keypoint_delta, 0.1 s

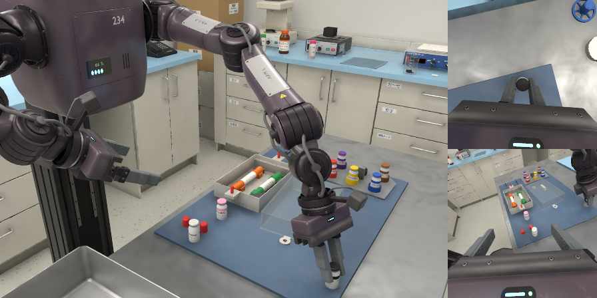R -163 348 670, 63 51 58, 62 11 -78, 110. L 206 530 582, 23 92 -33, -82 0 -58, 23. Base. Camera 1420, 0 43 90, 100 0 0

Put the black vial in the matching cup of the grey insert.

R500500500 L501475502508500504498500502 B500500500
